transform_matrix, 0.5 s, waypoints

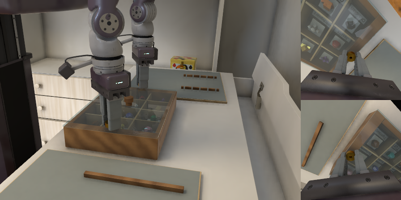R 314 -204 80, 2 1 -100, -71 70 0, 23. L 313 92 80, 0 1 -100, -47 88 1, 23. Base. Camera 519 -747 361, -19 91 -37, 98 22 2
right matrix: -0.702 -0.712 0.016 0.314 -0.711 0.703 0.014 -0.204 -0.022 -0.001 -1.000 0.080; gripper: 0.023
left matrix: -0.881 -0.473 -0.004 0.313 -0.473 0.881 0.006 0.092 0.001 0.007 -1.000 0.080; gripper: 0.023
base: 0.000 0.000 0.000

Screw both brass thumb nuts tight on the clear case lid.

right matrix: -0.947 0.322 0.017 0.313 0.322 0.947 0.004 -0.206 -0.015 0.009 -1.000 0.079; gripper: 0.012
left matrix: -0.810 0.587 -0.005 0.314 0.587 0.810 0.000 0.092 0.004 -0.003 -1.000 0.079; gripper: 0.012
